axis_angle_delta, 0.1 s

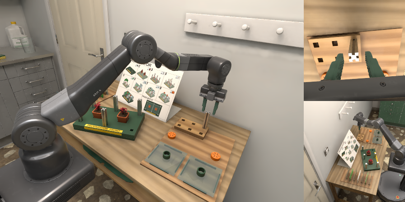R 679 -374 139, 0 0 -100, 7 -100 0, 42. Base. Camera -89 -568 600, 71 50 -50, 60 -80 4

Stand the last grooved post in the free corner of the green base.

position: 0.0 0.0 -3.0
base: 0.0 0.0 0.0
